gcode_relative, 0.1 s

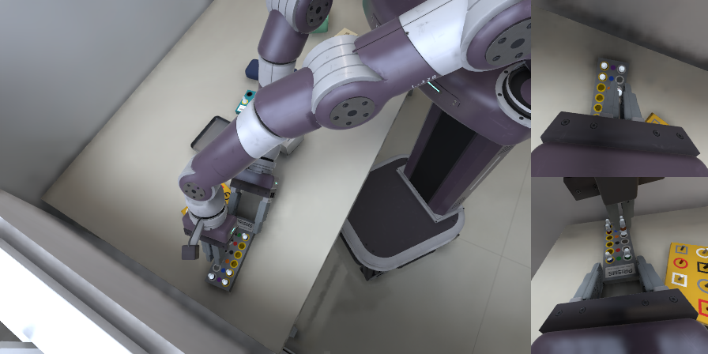R 547 53 21, 64 63 -45, 70 -71 0, 60. L 626 106 49, 27 26 -93, 70 -71 1, 10. Camera 499 356 722, -5 -48 -87, -91 39 -16

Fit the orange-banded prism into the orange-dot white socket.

T1 G91 G1 X0.0 Y0.0 Z0.0 A0.0 B0.0 C0.0 S49.6
T2 G91 G1 X0.3 Y0.5 Z-1.3 A0.0 B0.0 C0.0 S5.0
